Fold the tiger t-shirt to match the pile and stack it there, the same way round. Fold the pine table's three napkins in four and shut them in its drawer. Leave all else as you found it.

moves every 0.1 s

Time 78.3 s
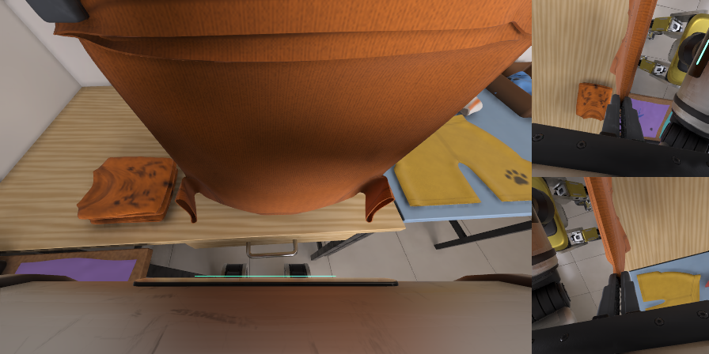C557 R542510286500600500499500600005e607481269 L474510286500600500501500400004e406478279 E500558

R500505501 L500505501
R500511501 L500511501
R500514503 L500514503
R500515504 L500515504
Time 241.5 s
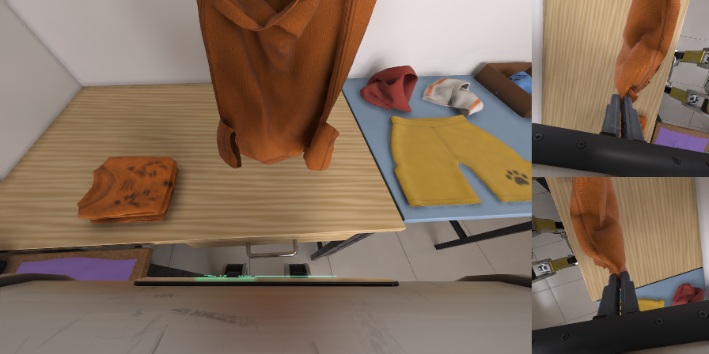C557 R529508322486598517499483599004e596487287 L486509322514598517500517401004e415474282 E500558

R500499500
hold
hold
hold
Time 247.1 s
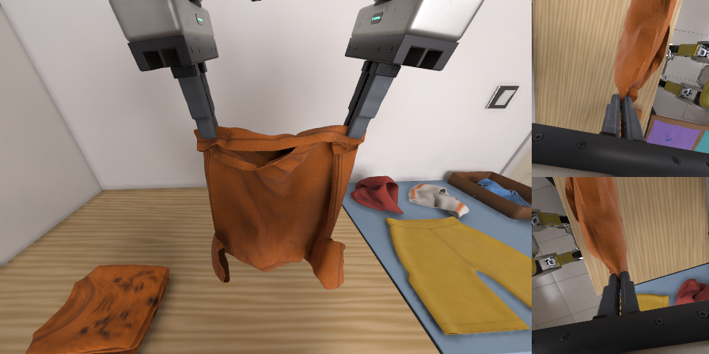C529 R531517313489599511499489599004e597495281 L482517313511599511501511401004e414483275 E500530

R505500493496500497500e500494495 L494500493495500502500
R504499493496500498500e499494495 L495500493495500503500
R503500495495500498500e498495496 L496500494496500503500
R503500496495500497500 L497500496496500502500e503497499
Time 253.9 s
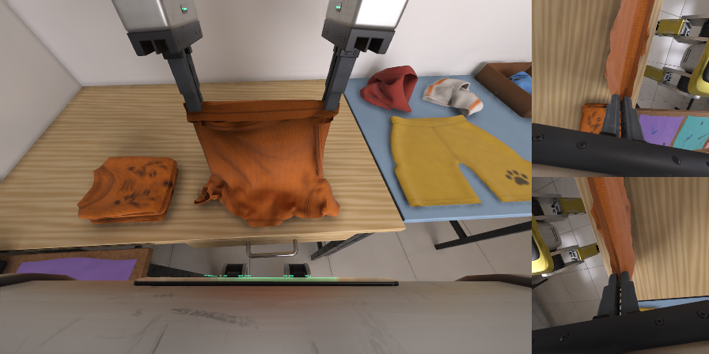C557 R527549318495597478499522598004e594500297 L473550318505598478500478402004e409491292 E500558

R500539539503500500500e489519514 L500540538e512519519
R500539539503500500500e488519513 L500540538502500500500e514520519
R499539538503500500500e486519513 L500539538503500500500e514521518
R499539537503500500500e485519513 L500538537503500500500e515522517
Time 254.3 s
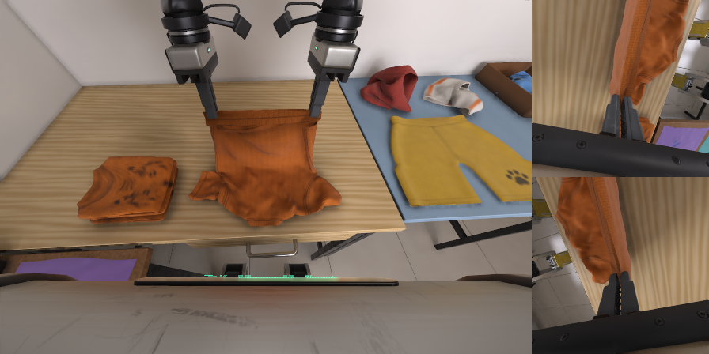C557 R527567334495598481499519598004e589508303 L473567334505598481500481402004e415499300 E500558

R500537536503500500500 L500537536503500500500e516522516
R500535534503500500500 L500535534503500500500e517522514
R499532531 L500532531503500500500e516522512
R499529528503500500500 L500529529503500500500e516521511
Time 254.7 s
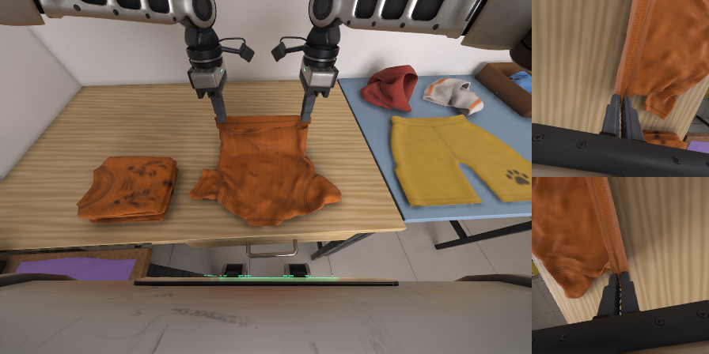C557 R527582349495599484499516599004e581517308 L473582349505599484500484401004e422509307 E500558

R499526527 L500526527e517519509
R500524524 L500524524502500500500
R500522523502500500500 L500522523
R499520522 L500521521502500500500
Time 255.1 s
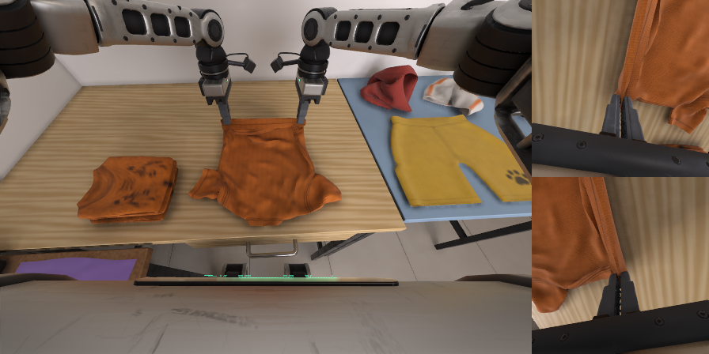C557 R527593360495599486499514599004e573525311 L473593360505599486500486401004e430518311 E500558

R499520520502500500500 L500520520
R499520519 L500519520502499500500
R500518518502500500500 L501518518
R500516516 L500517516502500500500
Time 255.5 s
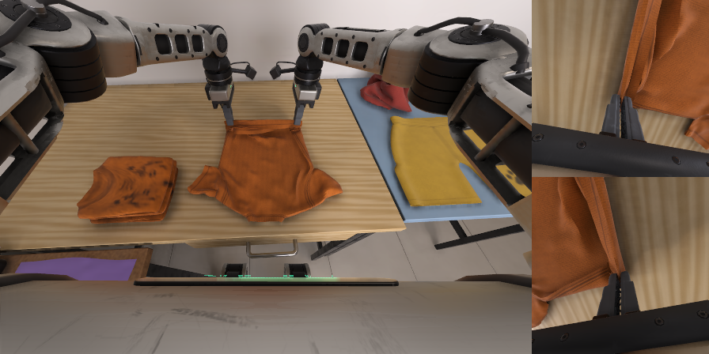C557 R527602368495599488499512599004e562532312 L473602368505599488501488401004e439528313 E500558

R500510510 L500510509
R499503503501501500500 L500503503
R500500501
R501500501501500500500
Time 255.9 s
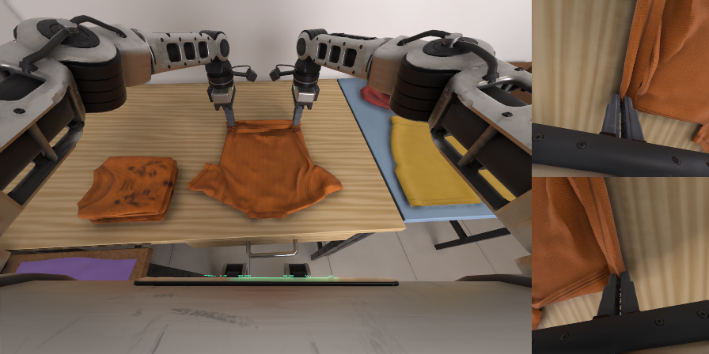C557 R527604371495599489500511599004e558535312 L473604370505599489500489401004e442531313 E500558

R500501500
hold
hold
R500500504501500499500 L500500504502500501500
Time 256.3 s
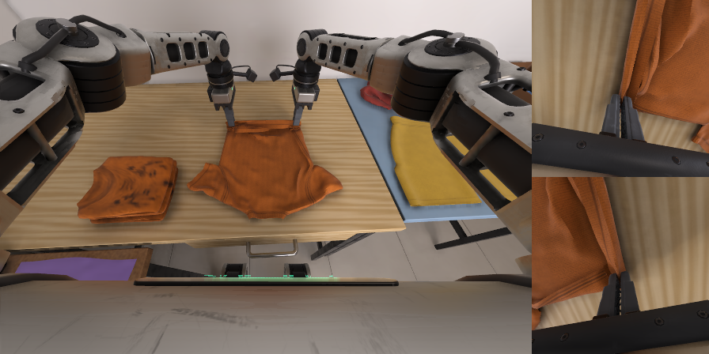C557 R527604371495599490499510599004e559534312 L473604370505599489500489401004e442531313 E500558

R500500507503500497500 L500500507503500503500
R500501507504500496500 L500500507503500504500
R500500507504500497510 L500500506503501503509
R500500506503500498500 L500500506503501502500
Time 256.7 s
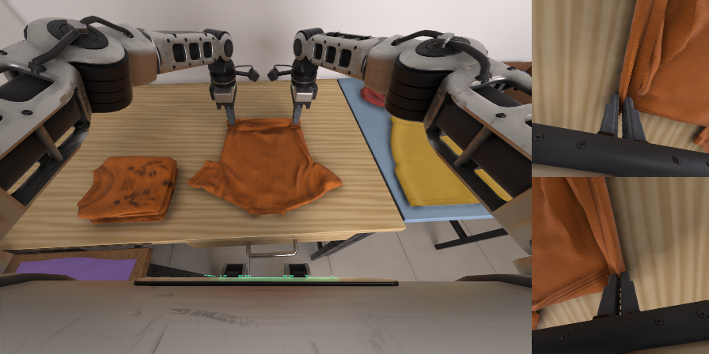C557 R527604373499600494500506600008e556534312 L473604373501600494500494400013e445531313 E500558

R500500505503500499519 L500499505503500501513
R500499504 L500499504
R500497504502500500514 L500498504502500500514
R499497503503500500500 L501497503503500500500
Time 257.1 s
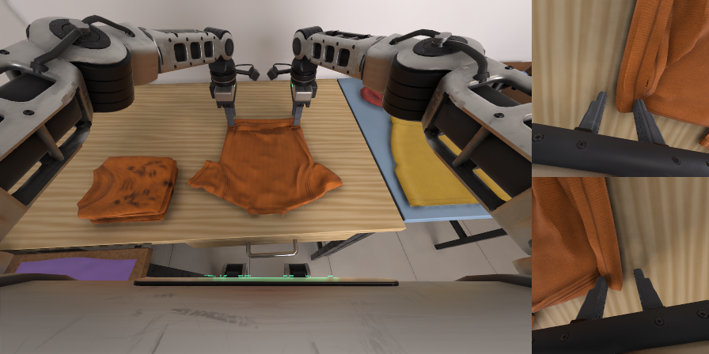C557 R527603375500600497500503600041e556534312 L473604375500600497500497400040e445531313 E500558

R500496502503500500500 L500496502503500500500
R501494502505500500500 L499494502505500500500
R500492502507500500500e519486501 L500492502507500500500e485483500
R501490501507500500500 L500490501507500500500e485482498
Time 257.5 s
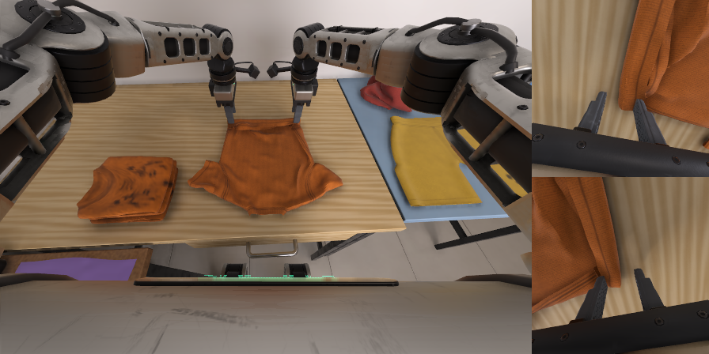C557 R527601376500600505499495600041e562530312 L473601376500600505500505400040e440526313 E500558

R500488501507500500504 L500488500507500500504e486482498
R500488501508500500500 L499488501507500500500e486482496
R500489500508500500500 L500489500508500500500
R500491498509500500500 L500491498509500500500
